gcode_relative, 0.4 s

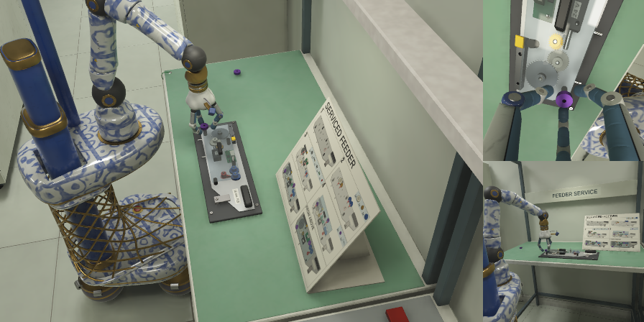R 256 -297 50, 2 1 -100, -80 60 -1, 37, tips 0 -26 146, 23 14 147, -23 13 146. Base. Camera -319 -1511 1093, 37 64 -67, 83 -55 -7

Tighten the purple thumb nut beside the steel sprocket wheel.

G91 G1 X-1.0 Y1.8 Z1.7 A-0.1 B0.3 C48.7 S37.4
M100 (thumb) 0.0 -1.0 -0.3
